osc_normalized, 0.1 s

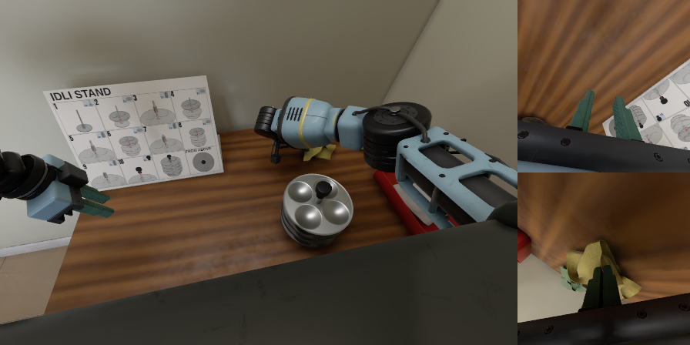R 612 -272 37, 8 -69 -72, 51 65 -56, 2. L 419 271 173, 12 -24 -96, 91 41 1, 29. Base. Camera 156 -14 562, 58 -12 -80, -20 -98 0

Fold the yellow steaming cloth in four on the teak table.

[-0.003, -0.001, 0.010, 0.013, -0.004, 0.020, 1.00, 0.000, 0.000, 0.000, 0.000, 0.000, 0.000, 0.47, 0.000, 0.000, 0.000]
